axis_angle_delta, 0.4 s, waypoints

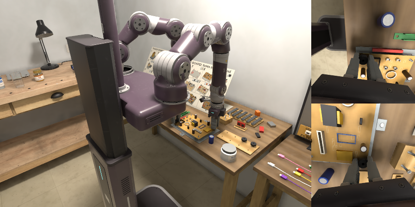R 409 -141 35, 3 0 -100, 96 28 3, 23. L 286 39 39, -2 0 -100, 99 -15 -2, 23. Base. Camera -385 -696 678, 52 71 -47, 79 -61 -5

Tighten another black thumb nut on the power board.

right position: 0.1 0.0 0.0; rotation: -0.02 0.08 -1.00 0.4; gripper: 3.6
left position: 0.0 0.0 0.0; rotation: 0.12 0.96 -0.26 0.1; gripper: 3.6
base: 0.0 0.0 0.0
